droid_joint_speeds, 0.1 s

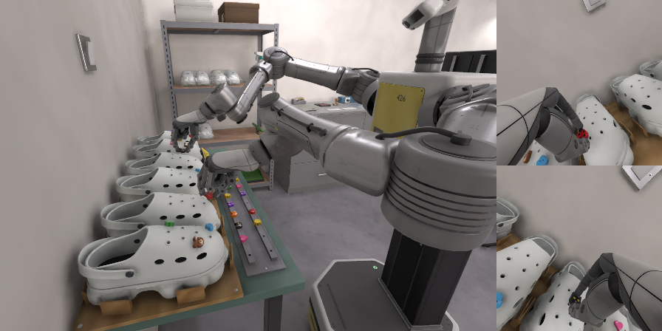R joints 99 48 -107 98 42 -49 88, 796 -109 148, 25 -9 -96, 95 18 23, 7, tips 16 34 134, 17 66 135, 7 49 68, -11 46 60. L joints 68 62 -59 119 -151 80 -89, 666 187 130, 42 -7 -91, -89 -25 -39, 8, tips 16 -34 134, 17 -68 135, 7 -48 68, -11 -47 60. Torso joints 613. Camera 586 732 430, -3 -92 -39, -100 3 -1

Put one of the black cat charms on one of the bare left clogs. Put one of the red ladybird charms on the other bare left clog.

[-0.03, -0.01, 0.00, -0.04, -0.02, 0.02, -0.01, 1.00, 0.000, 0.000, 0.000, 0.000, 0.000, 0.000, 0.000, 0.000, 0.000, 0.000, 0.000, 0.000, -0.01, -0.02, -0.01, -0.03, -0.02, -0.01, 0.00, 1.00, 0.000, 0.000, 0.000, 0.000, 0.000, 0.000, 0.000, 0.000, 0.000, 0.000, 0.000, 0.000, 0.000]
